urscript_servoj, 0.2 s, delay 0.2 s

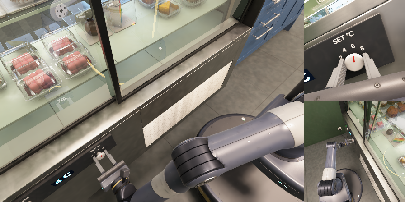R joints 20 95 46 74 -78 152, 580 -409 512, 0 -100 0, -99 0 -15, 37. Torso joints 243. Camera 556 -81 1235, -34 -46 -82, -77 64 -3
servoj([0.3431, 1.6596, 0.8094, 1.2993, -1.3554, 2.6529])
rq_move(169)
set_torso([0.243])

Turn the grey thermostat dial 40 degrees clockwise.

servoj([0.3404, 1.6596, 0.8089, 1.3015, -1.3566, 2.6507])
rq_move(130)
